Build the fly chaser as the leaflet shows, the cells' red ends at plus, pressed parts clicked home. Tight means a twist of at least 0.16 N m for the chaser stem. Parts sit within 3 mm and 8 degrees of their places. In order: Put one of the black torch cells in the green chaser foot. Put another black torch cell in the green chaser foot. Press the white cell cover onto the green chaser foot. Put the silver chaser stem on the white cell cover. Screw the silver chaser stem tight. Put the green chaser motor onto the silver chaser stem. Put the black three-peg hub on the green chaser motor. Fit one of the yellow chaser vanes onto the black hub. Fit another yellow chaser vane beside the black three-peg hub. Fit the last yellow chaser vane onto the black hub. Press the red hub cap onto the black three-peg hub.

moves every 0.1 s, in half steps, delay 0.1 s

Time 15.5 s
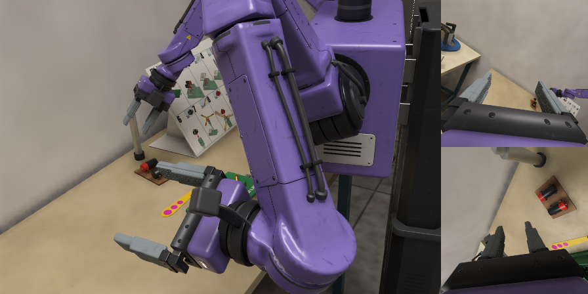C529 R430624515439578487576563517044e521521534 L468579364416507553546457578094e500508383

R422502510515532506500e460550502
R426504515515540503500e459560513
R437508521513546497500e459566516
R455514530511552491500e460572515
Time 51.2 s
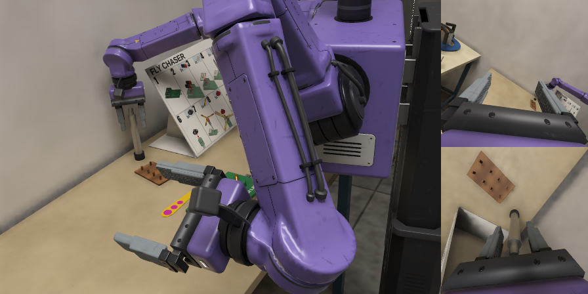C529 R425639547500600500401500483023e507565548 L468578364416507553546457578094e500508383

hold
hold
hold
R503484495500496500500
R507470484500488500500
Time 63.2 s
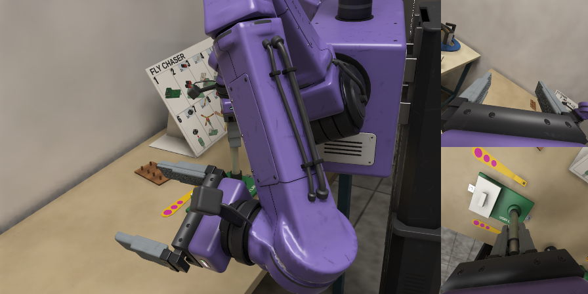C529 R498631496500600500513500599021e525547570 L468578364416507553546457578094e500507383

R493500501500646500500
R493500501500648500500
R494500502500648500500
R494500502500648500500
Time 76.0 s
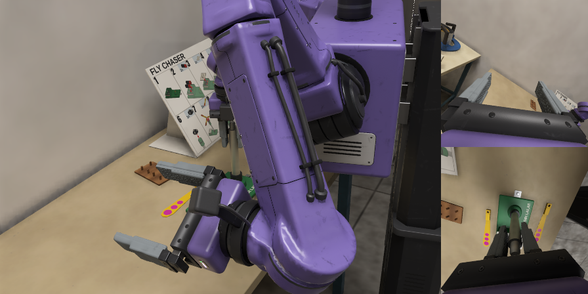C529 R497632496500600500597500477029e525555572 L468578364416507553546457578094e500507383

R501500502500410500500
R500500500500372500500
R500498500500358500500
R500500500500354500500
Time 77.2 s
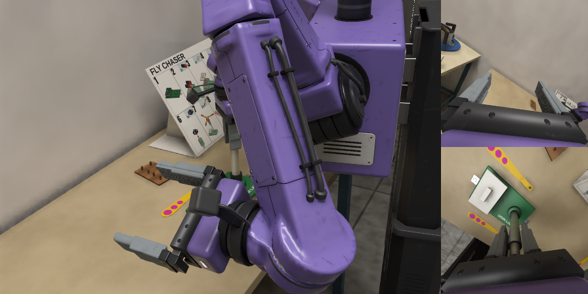C529 R498632496500600500459500591029e525544568 L468578364416507553546457578094e500507383

R500500500500354500500
R500500500500352500500
R500500500500352500500
R501500502500354497500
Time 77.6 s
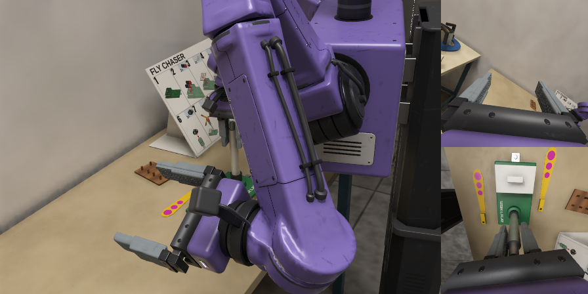C529 R497632496499600500403499525029e525541566 L468578364416507553546457578094e500507383

R500500500502354499500
R500500500500354500500
R500500500500354500500
R500498500499354498500
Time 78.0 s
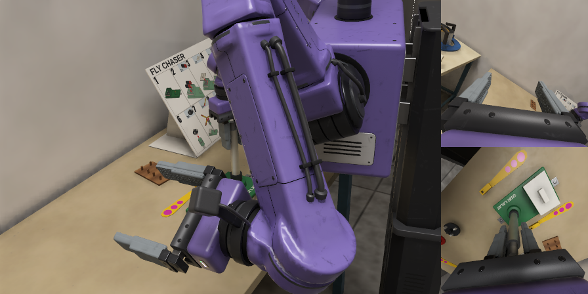C529 R497632496500600500427500431029e525538565 L468579364416507553546457578094e500507383

R500500500500354500500
R500500500500354500500
R500500500500356500500
R500498500502394499500
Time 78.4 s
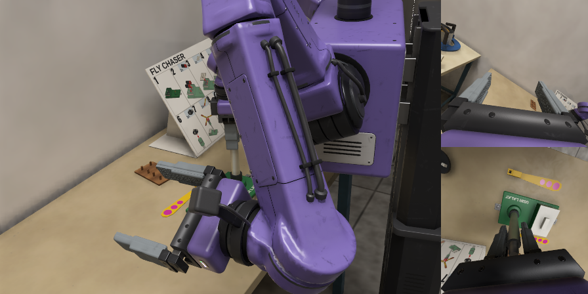C529 R497632496500600500497500400029e526537564 L468578364416507553546457578094e500507383

R500500500502442499500
R501500502
R501500502500496500500
hold
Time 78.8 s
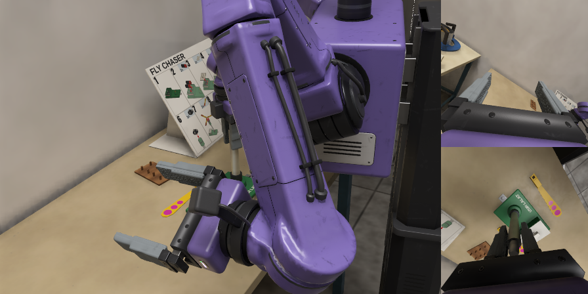C529 R497632496500600500543500410029e525536564 L468579364416507553546457578094e500507383

R500500500500500500493
hold
R500500500500502500493
hold
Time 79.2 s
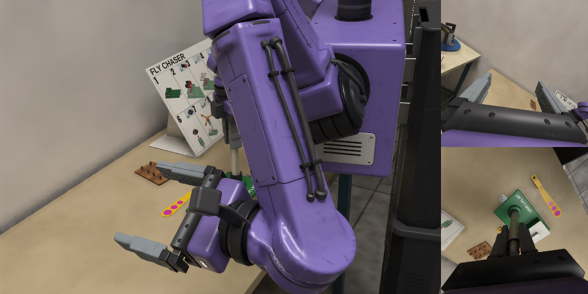C529 R498632496500600500543500410021e525536563 L468578364416507553546457578094e500507383

R500500500500504500493
R500500500500538500504
R500500500500582500500
R500500500500618500500
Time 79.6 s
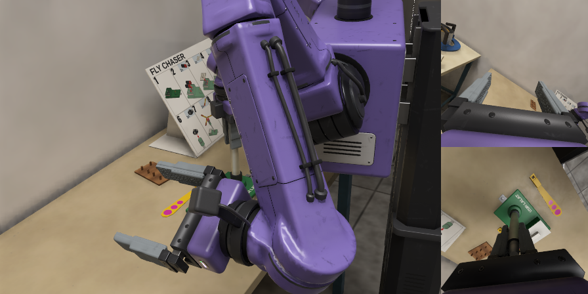C529 R498632496500600500531500405021e525536564 L468578364416507553546457578094e500507383

R500500500500634500500
R500500500500638500500
R500500500500638500500
R499500498501638502500
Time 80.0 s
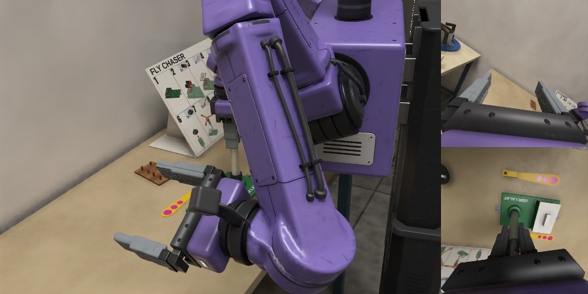C529 R498632496500600500453500412021e525538565 L468578364416507553546457578094e500507383

R499500498501638502500
R499500498501638502500
R497500497501638502500
R497500497500638500500
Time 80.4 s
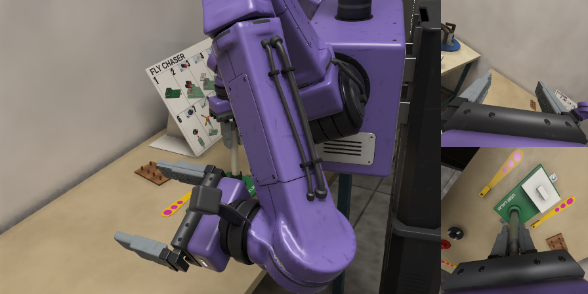C529 R498632496500600500403500476021e525540566 L468578364416507553546457578094e500507383

R497500497500638500500
R497500497500638500500
R496500495500638500500
R495500497500636500500
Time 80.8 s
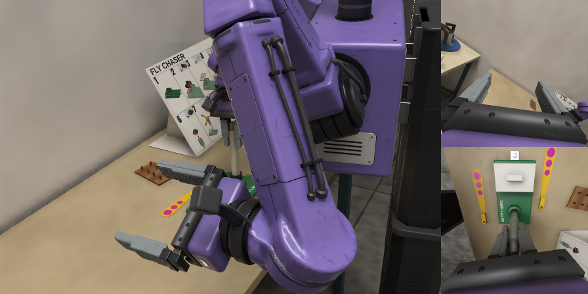C529 R498632496500600500418500557021e525543568 L468578364416507553546457578094e500507383

R495500497500638500500
R495500497500638500500
R493500498500638500500
R494500500500638500500
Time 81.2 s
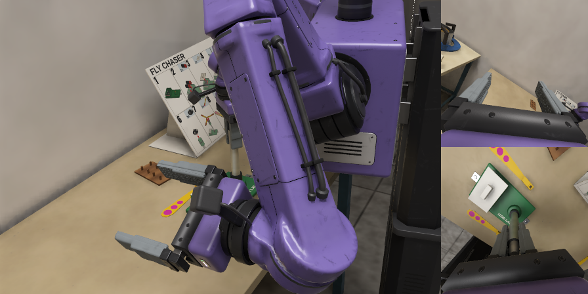C529 R498632496500600500477500597021e525546569 L468578364416507553546457578094e500507383

R494500500500638500500
R494500500500638500500
R494500500500638500500
R496500501500638500500
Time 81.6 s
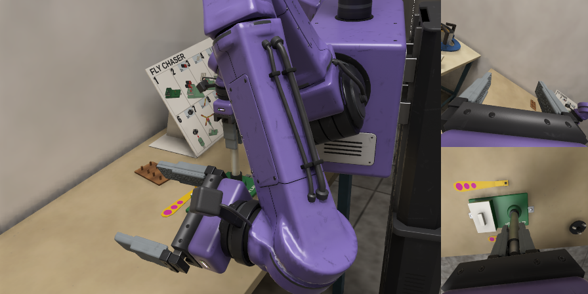C529 R498632496500600500566500575021e525550571 L468578364416507553546457578094e500507383

R497500500500638500500
R499500498500626500500
R497500497500608500500
R497500497500580500500
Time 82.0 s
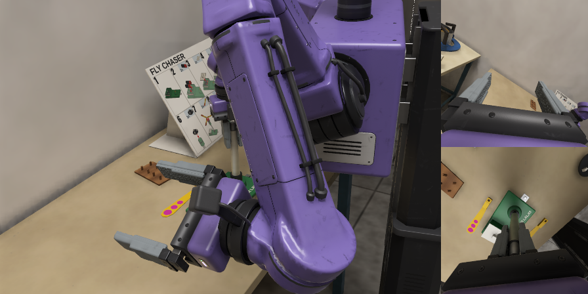C529 R498632496500600500600500506022e525554572 L468578364416507553546457578094e500507383

R497500500500554500500
R497500500500530500500
hold
hold
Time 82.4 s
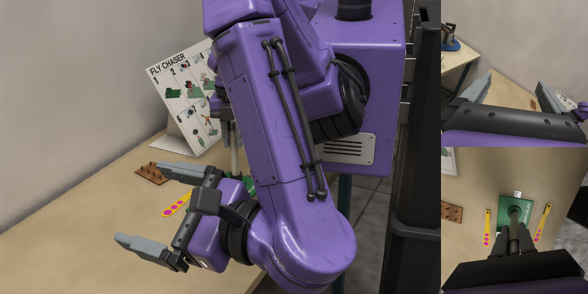C529 R498632496500600500597500475022e525555572 L468578364416507553546457578094e500507383

R497500500500502500500
hold
hold
R497500500500506500490
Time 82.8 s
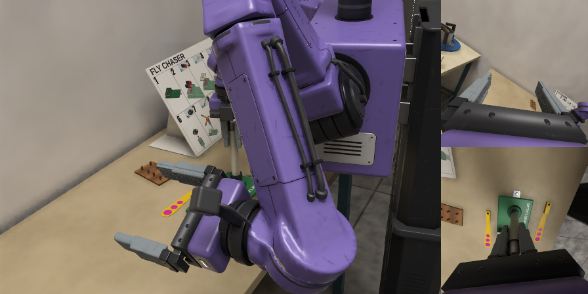C529 R498632496500600500596500473021e525556572 L468578364416507553546457578094e500507383

R497500500500512500500
R497500500500516500500
R498500501500518500500
R498500501500518500500
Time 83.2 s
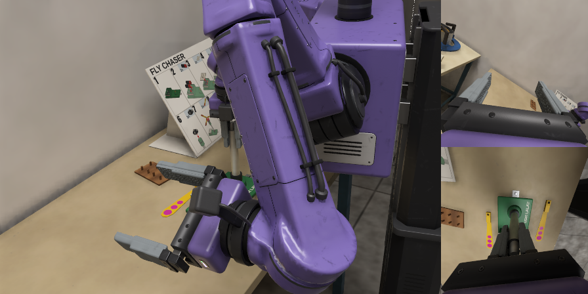C529 R498632496500600500594500465021e525556572 L468578364416507553546457578094e500507383

R498500501500518500500
hold
hold
hold
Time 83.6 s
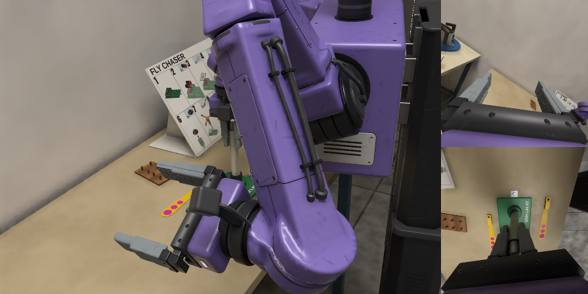C529 R498632496500600500591500459021e525556573 L468578364416507553546457578094e500507383

R497500500500502500519
hold
hold
hold
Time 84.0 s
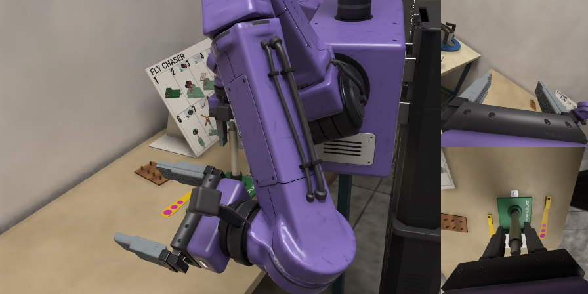C529 R497632496500600500591500458040e525556573 L468578364416507553546457578094e500507383

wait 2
R501484502
R501464502
R500442500
R502432499
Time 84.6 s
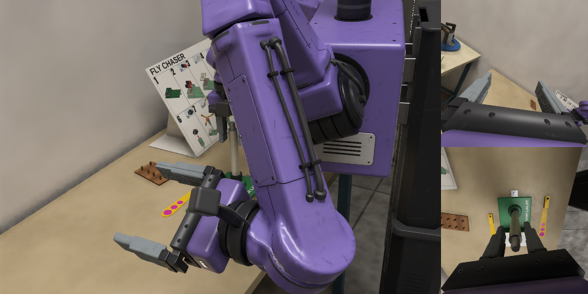C529 R497627496500600500591500458040e526554573 L468578364416507553546457578094e500507383

R500426500
R500424500
R500420500
R500420500
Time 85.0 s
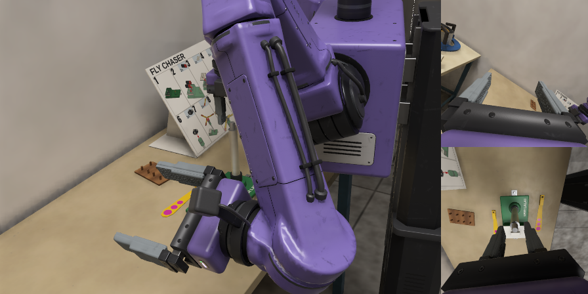C529 R497614496500600500591500458040e529548573 L468578364416507553546457578094e500507383

R500434500
R500452500
R500474500
hold
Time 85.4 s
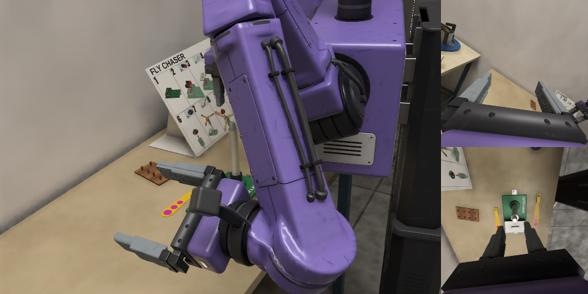C529 R498604496500600500591500458040e531544573 L468578364416507553546457578094e500507383

hold
hold
hold
B493500500
B480500500
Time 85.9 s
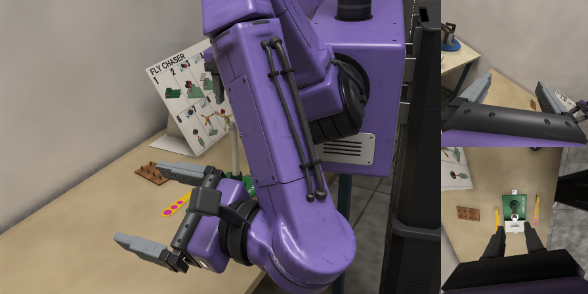C529 R498604496500600500591500458040e532543573 L468579364416507553545457578094e501507383

B466500500
B455500501
B446500501
B440500501
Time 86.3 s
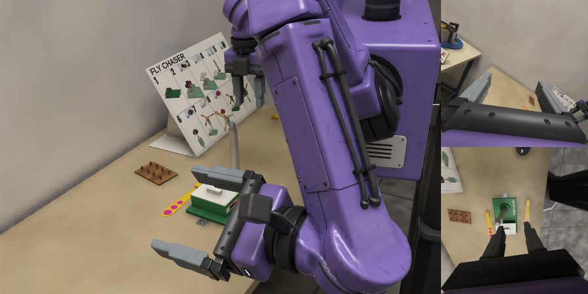C529 R512604491500600500591500458040e543543569 L482579359416507553546457578094e512507379

B438500500
B440500500
B444500500
B452500500
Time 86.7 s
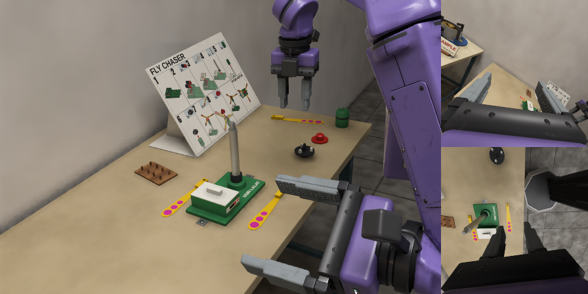C529 R540604481500600500591500458040e573543558 L510578349416507553546457578094e542507368

B463500500
B476500500
hold
hold
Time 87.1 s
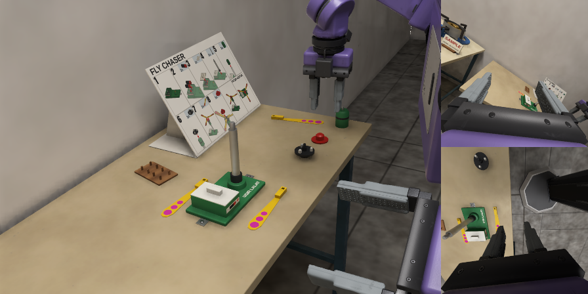C529 R551603477499600500591501458040e583543554 L522578345416507553546457578094e553507364

hold
hold
hold
hold
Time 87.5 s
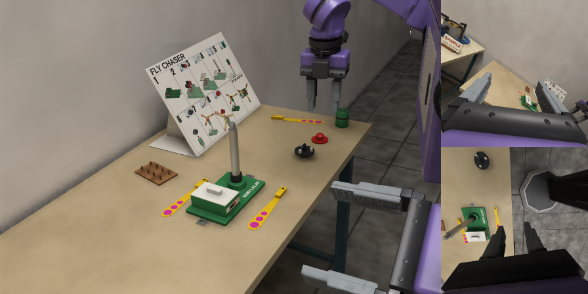C529 R550604478500600500591500458040e583543555 L520578346416507553545457578094e552507365

hold
hold
R503508516
R513514534
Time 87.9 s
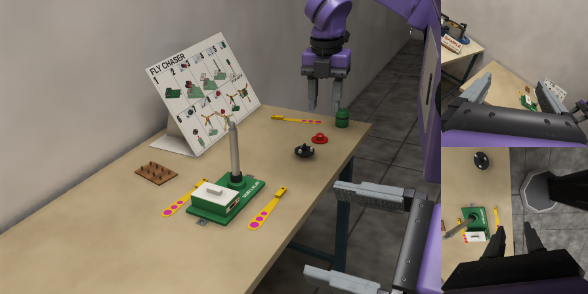C529 R550604478500600500591500458040e584544555 L520579345416507553545457578094e552507365

R521528563501498502500
R525538589503496500507
R524544616506492501500
R524544631507490499505
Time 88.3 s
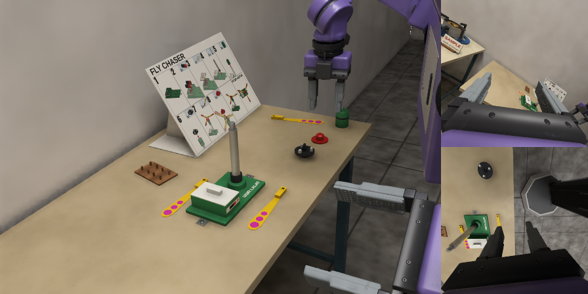C529 R553609489500600501591501460047e591546561 L520578345416507553546457578094e552507364

R522540641508488501500
R521536644508486501505
R525532646511484501500
R533530645513482500506
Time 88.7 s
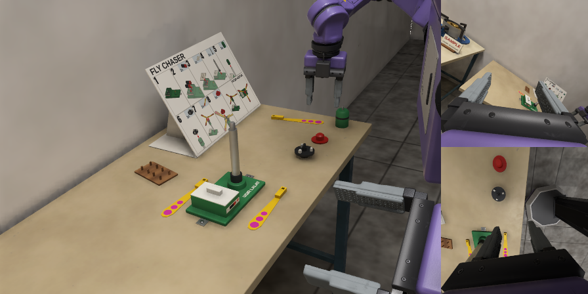C529 R557616514499600504594503467057e613553571 L520578346416507553546457578094e552507364

R540532644516480500500
R546536642517478499505
R553540635519476497500
R559546633519474497500
